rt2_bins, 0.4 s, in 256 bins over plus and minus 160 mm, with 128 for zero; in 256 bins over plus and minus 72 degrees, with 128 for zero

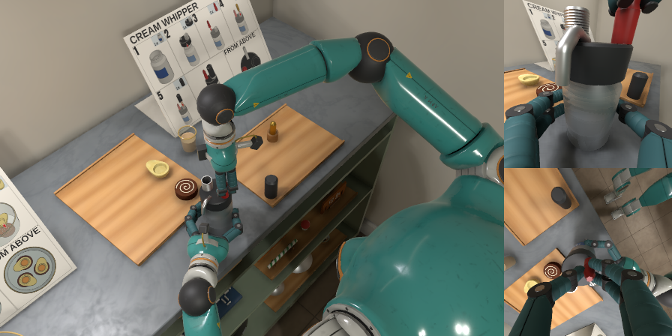R 455 113 172, 1 0 -100, -90 44 -1, 4, tips 0 -12 145, 12 9 146, -12 9 147. L 476 127 55, 65 -73 -19, -75 -67 0, 65, tips 0 44 145, 12 -38 146, -12 -38 146. Base. Camera -25 463 963, 47 -42 -78, -67 -74 -1

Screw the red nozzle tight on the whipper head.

0 128 127 128 128 129 86 255 128 126 129 128 131 130 128 130 129 128 128 128 128 128 128 154 128 128 128 128 128 128 128 128 128 128 128 128
